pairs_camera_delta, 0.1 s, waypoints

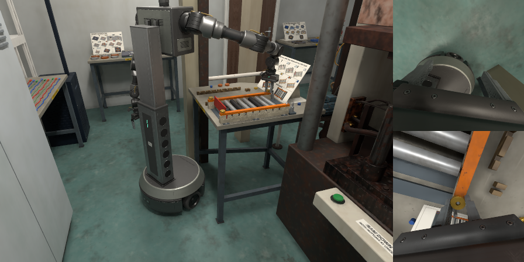R 517 -290 1770, 2 88 48, -71 -32 62, 29. L -505 -54 2176, 2 88 48, 57 -40 72, 110. Base. Camera 1549, -2 -88 -48

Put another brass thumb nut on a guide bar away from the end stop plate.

R: position x=-5 y=-3 z=+5 rotation rx=+1.0 ry=+25.6 rz=+14.2 grip=-28 | L: position x=+0 y=+0 z=+1 rotation rx=+0.0 ry=+0.6 rz=+0.2 | base forward=+0 left=+0 turn_left=+0.0
